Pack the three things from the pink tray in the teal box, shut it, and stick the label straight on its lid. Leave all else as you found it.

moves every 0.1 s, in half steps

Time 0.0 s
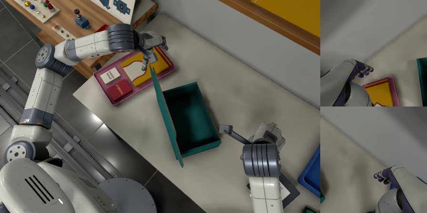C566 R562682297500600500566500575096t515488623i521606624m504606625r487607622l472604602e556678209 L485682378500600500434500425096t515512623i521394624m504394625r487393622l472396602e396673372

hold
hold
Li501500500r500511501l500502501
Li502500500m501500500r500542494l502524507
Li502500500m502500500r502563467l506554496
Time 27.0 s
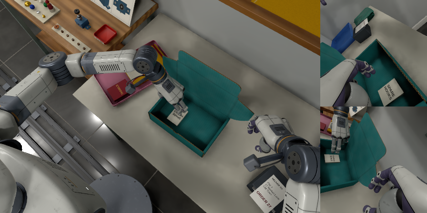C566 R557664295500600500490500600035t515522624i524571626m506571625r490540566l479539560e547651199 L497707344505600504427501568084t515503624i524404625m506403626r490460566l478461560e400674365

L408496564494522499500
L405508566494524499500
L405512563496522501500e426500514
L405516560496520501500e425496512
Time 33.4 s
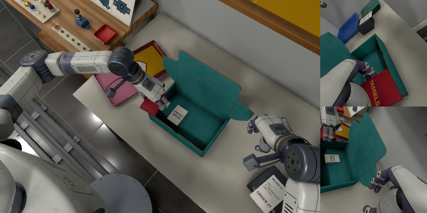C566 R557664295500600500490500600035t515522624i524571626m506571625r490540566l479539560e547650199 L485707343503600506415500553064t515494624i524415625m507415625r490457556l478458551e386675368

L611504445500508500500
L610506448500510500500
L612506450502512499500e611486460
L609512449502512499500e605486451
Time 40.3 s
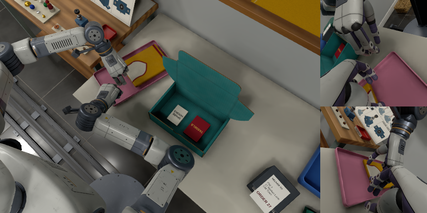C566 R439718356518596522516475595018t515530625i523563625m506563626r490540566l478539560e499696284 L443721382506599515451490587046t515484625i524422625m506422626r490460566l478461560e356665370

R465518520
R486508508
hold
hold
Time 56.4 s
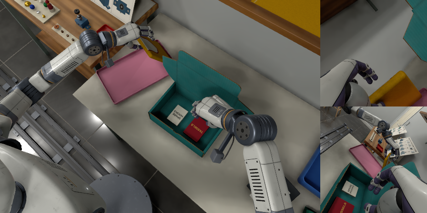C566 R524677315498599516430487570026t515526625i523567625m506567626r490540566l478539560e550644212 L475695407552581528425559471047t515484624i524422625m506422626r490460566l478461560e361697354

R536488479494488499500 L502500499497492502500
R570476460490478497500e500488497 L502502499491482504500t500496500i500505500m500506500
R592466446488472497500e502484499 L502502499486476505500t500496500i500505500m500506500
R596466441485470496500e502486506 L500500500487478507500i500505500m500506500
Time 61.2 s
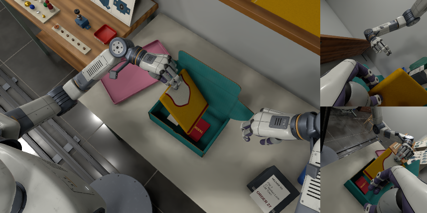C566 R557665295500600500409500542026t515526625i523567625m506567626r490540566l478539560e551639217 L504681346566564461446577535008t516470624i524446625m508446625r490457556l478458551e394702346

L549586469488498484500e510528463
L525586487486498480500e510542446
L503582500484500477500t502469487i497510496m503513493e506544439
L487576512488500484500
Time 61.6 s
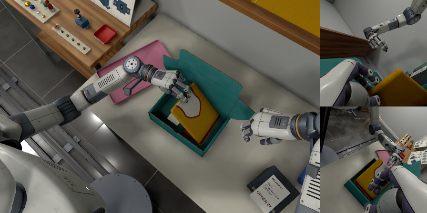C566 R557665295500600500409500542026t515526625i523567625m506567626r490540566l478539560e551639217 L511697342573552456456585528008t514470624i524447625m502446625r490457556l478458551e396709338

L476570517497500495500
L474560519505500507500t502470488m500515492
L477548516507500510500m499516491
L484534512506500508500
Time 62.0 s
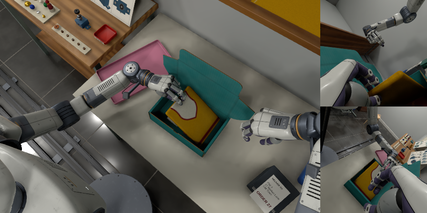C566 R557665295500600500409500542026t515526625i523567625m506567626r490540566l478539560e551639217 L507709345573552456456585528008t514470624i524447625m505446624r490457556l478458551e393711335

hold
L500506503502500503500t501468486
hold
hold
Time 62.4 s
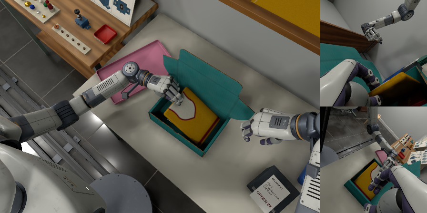C566 R557665295500600500409500542026t515526625i523567625m506567626r490540566l478539560e551639217 L506711346572554457454584529008t515471625i524448624m509447623r490457556l478458551e393711335

L500504500506502508500t501475491i498505498m496511495
L501510502512506516500t500491498i499502499m499503499
L503516500516510526500t500501500i500499500m501499500
L504524499519514530500t500502499i501496500m502496500
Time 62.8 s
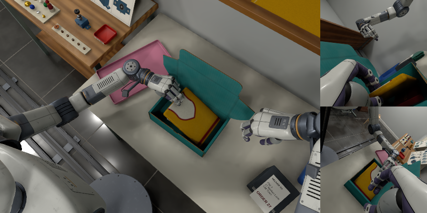C566 R557665295500600500409500542026t515526625i523567625m506567626r490540566l478539560e551639217 L506713346566563458448578536011t515475625i523448624m508448623r490457556l478458551e393709339

L503526498522514534500t500502499i501494501m502494501
L504528499522512534500t500510499i501483501m502482501r500501504l501502503
L503532498522510534500t500523498i502467500m500470500l500501503
L503536498523506533500t500532497i499464500m500464500r500502506l501502505
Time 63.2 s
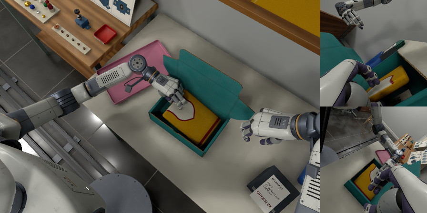C566 R557665295500600500409500542026t515526625i523567625m506567626r490540566l478539560e551639217 L506719346546581463437559550043t515487625i525429625m510428624r490458559l478459553e397702346

L503540498525504531500t500528497i498476500m497477501l500501503
L502546499524502530500t502519496i498492500m497491501r500500502e512474521
L498536504520500525500t502509498r500500502l500500502
L493516505517500520500t500502499r500500502
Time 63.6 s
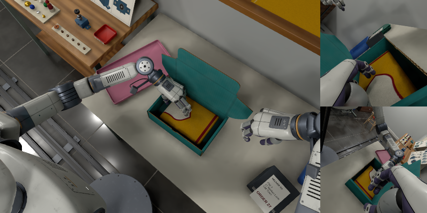C566 R557665295500600500409500542026t515526625i523567625m506567626r490540566l478539560e551639217 L505728346528593477428536559093t517515621i523406625m507406625r490459562l478460557e400697350

L491484504513500515500t499495501r500500502
L490456500512500513500t498493502r500500502l501500502
L492422496510500510500t499492502r500500502
L496400491506500508500t499494501
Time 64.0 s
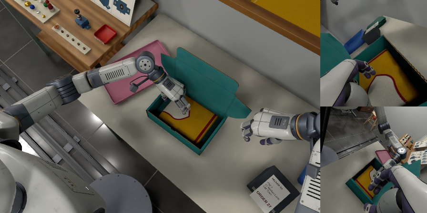C566 R557665295500600500409500542026t515526625i523567625m506567626r490540566l478539560e551639218 L503721347519597485425524561086t515508623i523406625m506406625r490460565l479460559e400691354

L499402488503500505500t500492501
L500420490502500503500
L500454493
hold
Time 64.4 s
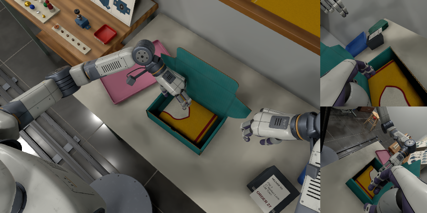C566 R557665295500600500409500542026t515526625i523567625m506567626r490540566l478539560e551639217 L503705345517598487424521562079t515500624i523406625m506406625r490459566l479460559e402685358

hold
L500500500
hold
R500496500 L500496500
R500484500e500480500 L500484500e500478503
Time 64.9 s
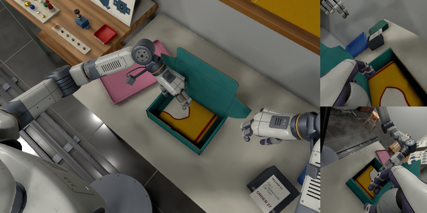C566 R557664295500600500409500542026t515526625i523567625m506567626r490540566l478539560e551639218 L503704345516598487424521562078t515500624i523406625m506406625r490459566l479460559e402685358

R500466500e500462500 L500464500e500458503
R500450500e500448500 L500448500e501446502
R499444498e500448503 L499444498e501446502
R500442500e500448503 L500444500e501448502
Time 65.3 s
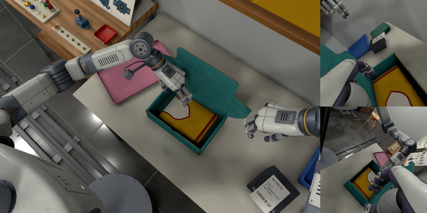C566 R557654295500600500409500542026t515526625i523567625m506567626r490540566l478539560e551631218 L503694345517598487424521562078t515500624i523406625m506406625r490459566l479460559e402676359

R500450500e501450502 L501450502e501450502
R500464500e499456498 L500464503e500458497
hold
L499496498
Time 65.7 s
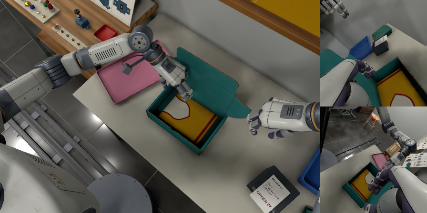C566 R557648295500600500409500542026t515526625i523567625m506567626r490540566l478539560e551623217 L503688345516598487424521562078t515500624i523406625m506406625r490459566l479460559e401668358

R500502500
hold
hold
hold
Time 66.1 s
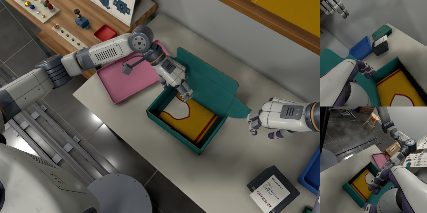C566 R557649295500600500409500542026t515526625i523567625m506567626r490540566l478539560e551623217 L503688345516598487424521562078t515500624i523406625m506406625r490459566l479460559e401668358

R507516500506494501500t500495500i500505500m500505500 L488484511503508498500t500487500i500513500m500512500
R517534503513486501500 L476470525507516495500
R525556504520480503500 L463454541509526491500t500488500i500512500m500512500
R531566505524476503500 L455446547509532489500t500489500i500512500m500512500
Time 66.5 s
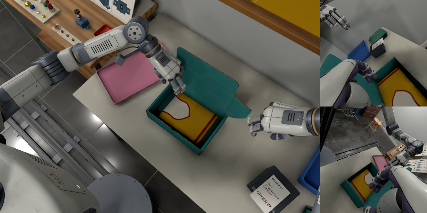C566 R560656296498600509406495532035t515522625i523572625m506572626r490540566l478539560e551625217 L498682350519598489433521571051t515486624i523421625m506420625r490459566l479460559e400666361

R532572507527474503500 L450438553511534487500t500491500i500505500m500507500
R531570512527472503500 L448436552512534486500t500498500i500505500m500505500
R524560527527472503500 L448436552511536487500t500498500m500503500
R518548546527472503500e502518550 L450440553511536487500t500497500i500503500
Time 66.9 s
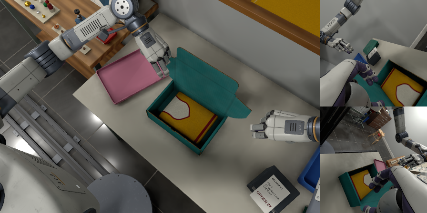C566 R566668300493596526401489513036t515521625i523572625m506572626r490540566l478539560e551631220 L488670360526596491454520586038t515480624i523427625m506427625r490459566l479460559e397659365

R510532569528474502500 L456448556512534486500t501486497i500507499m500507498r500500498l500500498
R501520588527474500500 L467462561511532485500t500496499i500502499m500503499r500501500l500501500
R487514598524476500500 L485490568512530482500t500503500i500499500m500499500r500500501
R477516598520480500500 L507516571512528479500
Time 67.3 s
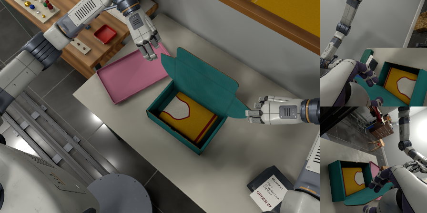C566 R565672317486590541401487494036t515521625i523572625m506572626r490540566l478539560e551634236 L483664373535593492476517595031t515476624i523430625m506430625r490460566l478461559e397652368

R467518580512488499500 L532544568514526478500i500498501
R464518556507494500500 L550558555514522478500t500501501
R473510527 L555552522511514485500
R489504508 L550536491
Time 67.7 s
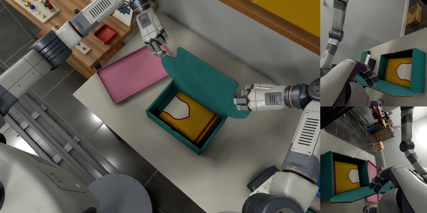C566 R559675327484588544401487489036t515521625i523572625m506572626r490540566l478539560e549637245 L492674381545589493490513599035t515478625i523428626m506429625r490460566l478461559e406649365

L534518483503502498500
hold
hold
L498500501
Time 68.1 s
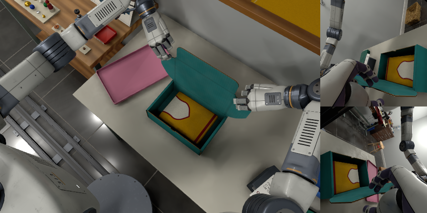C566 R559675327484588544401487489036t515521625i523572625m506572626r490540566l478539560e549637245 L495675380546589494491512599034t515478625i523428626m506429625r490460566l478461559e410649364

hold
hold
hold
hold
R500498500
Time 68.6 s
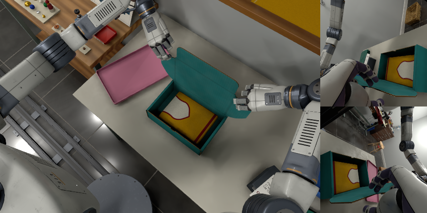C566 R559675327484588544401487489036t515521625i523572625m506572626r490540566l478539560e549637245 L495675379546589494490512599034t515478625i523428626m506429625r490460566l478461559e410649364

hold
hold
hold
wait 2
Re497516502
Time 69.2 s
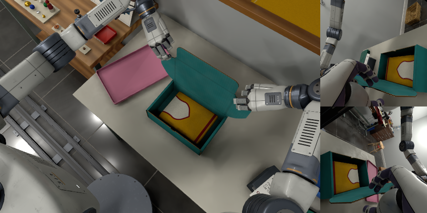C566 R559675327484588544401487489036t515521625i523572625m506572626r490540566l478539560e549637245 L495675379546589494490512599034t515478625i523428626m506429625r490460566l478461559e410649364

Re493528505
Re492532506
Re491530509
Re490530510
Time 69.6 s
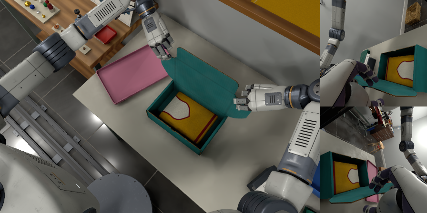C566 R559675327484588544401487489036t515521625i523572625m506572626r490540566l478539560e548643246 L495675379546589494490512599034t515478625i523428626m506429625r490460566l478461559e410649364

hold
Re495512503
R500500500
hold
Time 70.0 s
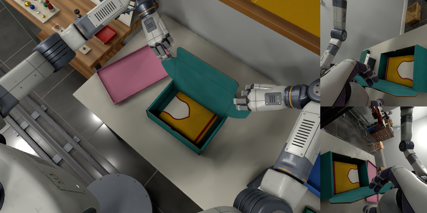C566 R559675327484588544401487489036t515521625i523572625m506572626r490540566l478539560e547646247 L495675379546589494490512599034t515478625i523428626m506429625r490460566l478461559e410649364

hold
R500516497500502500500 L499516498500498500500
R498534497500506497500 L497532495499496498500
R497544495500508497500 L495542496499494498500
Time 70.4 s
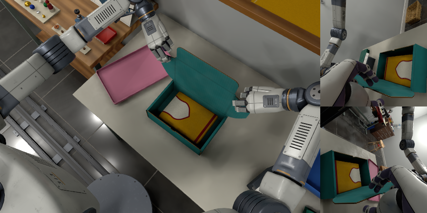C566 R559679327486588544401489492036t515521625i523572625m506572626r490540566l478539560e547647246 L495679379546588494489512599034t515478625i523428626m506429625r490460566l478461559e408652363

R498538497500512500500 L498538497500490500500e476526500
R498524497501522502500 L499526496500480500500
R496510498501532502500 L499512496500468500500
R493502497500538500500 L498502494500462500500
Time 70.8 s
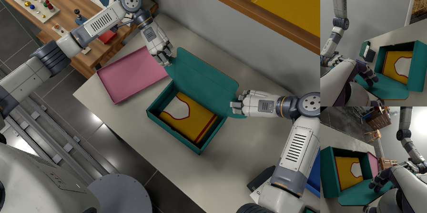C566 R558683326493588546401488508036t515521625i523572625m506572626r490540566l478539560e547651239 L495683379546589502474512596034t515478625i523428626m506429625r490460566l478461559e402658364

R493498497498540501500 L497498492500460500500
R492500496500540503500 L499500491497460500500
R490500497502540506500 L497500490493460497500
R489502495503538508500t500501499 L499502488493460497500
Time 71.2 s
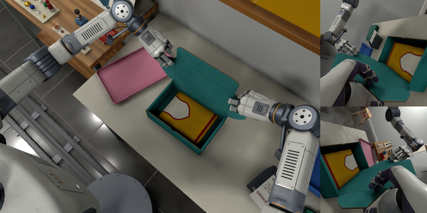C566 R557683326503588546407486534037t514521625i523572625m506572626r490540566l478539560e547653227 L494683377545589512449514585035t514479625i523428626m507428625r490460566l478461559e393664364

R489502495503538508500t501501499 L498502487493462497500m500500501
R488502494501538509500m500499499 L498502487492462496500
R488502494501540509500t503502500e498490445 L498502487492460496500
R488502497501540509500e497486448 L498504487492460496500t503498499m499500500
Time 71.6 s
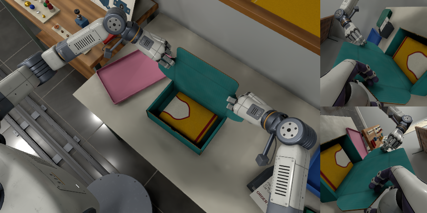C566 R555683325511588545420481556036t513521624i523572625m507573625r490540566l478539560e546653217 L494683375543588519429519568036t512479625i523428626m507428626r490460566l478461559e386669362

R488504497501540509500t503501500e498484452 L498504487490460497500e467516494
R488504497503538510500t503505499i500497499m499497499r500500499l501500499 L501504487489460495500t505498500
R489504498504538512500t503509499i500495499m499495499r500500497l501500497 L502504489489462495500t505498500
R487504499504538512500t503510498i500495499m499493498 L503504488489462495500
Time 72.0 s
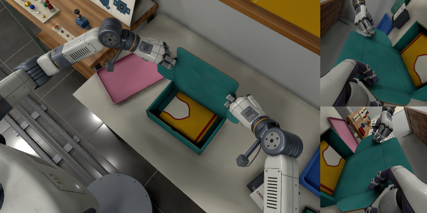C566 R552684324516589543438475574031t513525623i523568624m507573625r490540564l479539558e546650208 L493684372540589524415525547035t514478624i523428626m507427626r490460566l478461559e380673361

R487504499504540512500t503509499r500500497l501500497 L502504486489462495500t505498500
R486504500504540512500t502505499m499494499r500500497 L504504485487460495500m499502499
R487502502503538515500t502502500i500502500m499495499l500500498 L505504487485460493500
R488504504504538516500t502500501i500503501m499496500r500500497l500500498 L506504488485462493500t504500500m499503499
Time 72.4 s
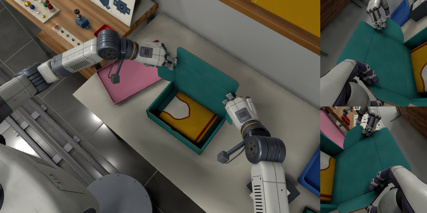C566 R550684324519589541461469587029t513527623i523568624m507573625r490540561l479540555e545647203 L494684370537589526408532521035t515478624i523428626m506426625r490460566l478461559e379677357

R488504504504538516500t502499501r500501498l500501498 L506504488487462492500
R488504504507538517500t503499501i500502501m499498500r500501500l500501500 L506504488486462490500m499504500
R488506504507536517500t503499500r500501502l500500501 L506504488486462490500t504499501
R489506505507536517500t503499500i500501500l500499502 L509504491483464490500m499504499
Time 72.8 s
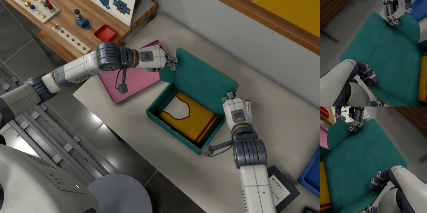C566 R547684324519590540486462591032t512525624i523570625m507573626r490541561l479540555e545648201 L495684367536590526408538495036t515478624i523428626m506427626r490460566l478461559e381684351

R489506508508536519500r500500502l500499502 L510506493485464489500t504499501m499505499
R490506510508536519500t503499501r500500502 L510506493483464487500
R491506509511536519500l500500502 L510506493485464486500m499505499
R491506509511536519500r500500502 L510506493485464486500
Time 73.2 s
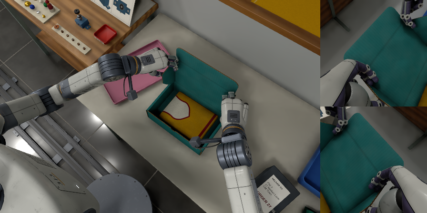C566 R544684326518589543511455589033t511523624i523571625m507573626r491541563l478539557e542655202 L497684365538589525415545471036t515479625i523428626m506427626r490460566l478461559e386692343

R491506509510534517500e483548510 L509508496486466488500e521526458
R496506505507524513500t504500500 L506508498489476491500t505498499m499505498e513514476
R501506504i500501500
Rt504499500l501500501 Lm499505498
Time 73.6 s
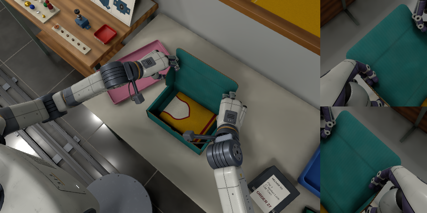C566 R543684327517588544525453584033t511524624i524571625m507573626r491541564l478539558e540661203 L498684364540588525423547458035t515478624i523428626m507427625r490460566l478461559e388695337

hold
Lt504499500m499506498
R503506500496496498500m500499499r500499501 L499506506502506506500t504502500i500497500m499503499
R504504502491482491500t503497500i500501500m500500499 L499504506507518510500t504503500
R506504501488470487500t503496501i500502500m500501500r499500501l500500501 L499504506512530513500t504503500m499502499
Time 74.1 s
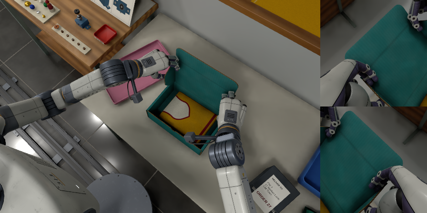C566 R543685327517589543517454587035t513522624i524572625m507573625r491540565l479539559e541659203 L498684364539588526418546466038t516480624i523426626m506428625r490460566l478461559e387694340

R504502502488466484500i500503500m499502500r499500501 L501504504513534515500m499501499
R503500500490464485500t503497500r500500501 L501502504513536515500t503502500
R504498499491464484500t503498500 L500500503512538513500t501501501m500499500
R507498500492462486500m500502501 L497498507513538511500m501497501
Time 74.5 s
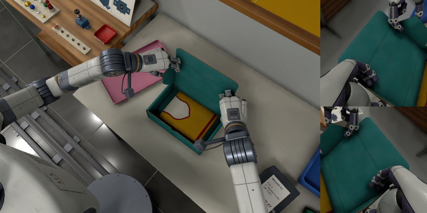C566 R544685326517590541491460591042t514518624i524575625m506574625r490540566l479539560e544651203 L498685365536590525408539491041t518483625i523425626m506428624r490460566l478461559e384686349

R509498499495462486500 L497498507512538506500t500499500
R512496499495462486500t502501500m501500500 L497496510512538506500t499499500
R512496499496462488500m500499500 L497496510512540506500t499498500
R510492500496462488500 L498492511511538505500t499498500
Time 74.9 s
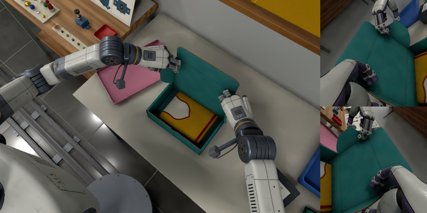C566 R546684326514590542465465587043t516517625i524575625m506575626r490540566l479539560e546646204 L497684366538590523408535518042t517483625i523425626m506426625r490460566l478461559e381678357

R508486501496464488500t501502500 L497486510511536505500t499497500
R507468500499468488500 L499468508508530504500t499497499
R504448499499476491500t500503500 L499448506507522503500t499497499
R503446500499486496500 L501448504504514502500
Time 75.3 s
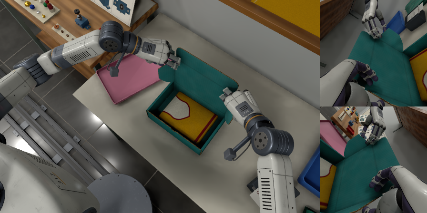C566 R547677326512589543446469579041t516519625i524575625m506575626r490540566l479539560e547646207 L497677368540589520412531537039t515480624i523425626m506426625r490460566l478461559e381671362

R501466502500494497500 L498468501
R500492500500498500500t499500500 L500490500t500501500
Rt499499500 L500500500500500500500
hold
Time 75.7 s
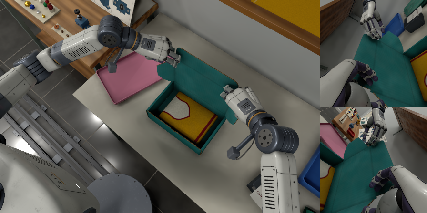C566 R547674326512589544445469578040t515520625i524575625m506575626r490540566l479539560e547645208 L497674368540589520413531539039t515480624i523425626m506426625r490460566l478461559e382668363

hold
hold
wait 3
R510500497495508511500t500493500i500507500m500507500 L494498509487492502500t500508500i500493499m500492500
R520498493490518524500 L488498518474482504500i500493499
